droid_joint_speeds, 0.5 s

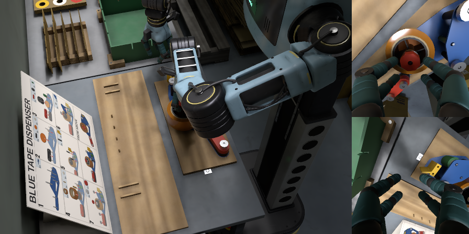R joints 27 66 -55 129 -123 85 116, 334 -241 131, 0 0 -100, -50 87 0, 32, tips 19 -24 131, 19 24 131, -19 23 131, -19 -23 131. L joints 73 8 -109 102 -108 76 -31, 291 -31 99, -6 5 -100, -65 -76 0, 42, tips 19 29 131, 19 -29 131, -19 -28 131, -19 29 131. Torso joints 868. Base. Camera 525 728 1063, -15 -59 -79, -97 26 -1

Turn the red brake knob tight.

[0.00, 0.00, 0.00, 0.00, 0.00, 0.00, 0.00, 0.72, 0.000, 0.000, 0.000, 0.000, 0.000, 0.000, 0.000, 0.000, 0.000, 0.000, 0.000, 0.000, -0.26, 0.07, 0.23, 0.00, -0.21, 0.06, 2.02, 0.62, 0.000, 0.000, 0.000, 0.000, 0.000, 0.000, 0.000, 0.000, 0.000, 0.000, 0.000, 0.000, 0.000, 0.000, 0.000, 0.000]
